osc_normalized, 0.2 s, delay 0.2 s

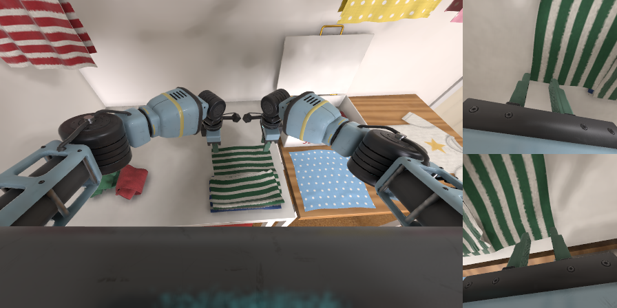R 593 -137 163, -1 1 -100, 100 7 -1, 34. L 586 63 165, 1 0 -100, -100 -6 -1, 34. Base. Head 0 55. Camera 144 0 736, 57 0 -82, 0 -100 0

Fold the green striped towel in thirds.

[0.019, -0.001, -0.052, 0.000, 0.000, 0.000, 0.37, 0.001, 0.000, -0.050, 0.000, 0.000, 0.000, 0.38, 0.000, 0.000, 0.000, 0.000, 0.000]
